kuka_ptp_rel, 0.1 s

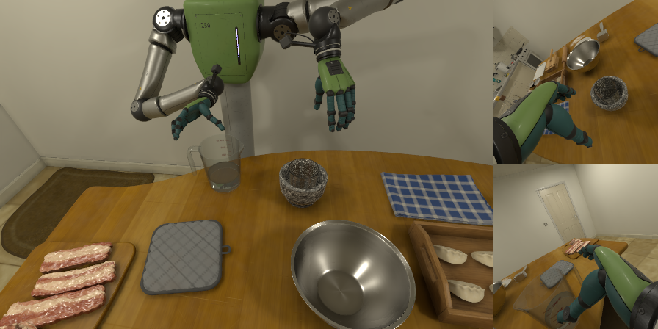R joints 42 17 -77 125 -34 -103 136, 487 24 149, 77 48 -41, 60 -78 20, 96, tips 15 -23 117, 21 117 117, 4 118 119, -13 119 114, -28 115 94. L joints -21 109 25 124 71 -68 72, 476 382 219, 1 1 -100, -92 -39 -1, 96, tips 15 9 124, 21 -103 125, 4 -102 125, -13 -103 122, -27 -101 104. Camera 1100 329 587, -73 -20 -66, -21 98 -7

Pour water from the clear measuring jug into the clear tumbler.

R: PTP_REL {A1 -2.97, A2 -3.58, A3 0.52, A4 -3.55, A5 -3.49, A6 -0.94, A7 1.75}
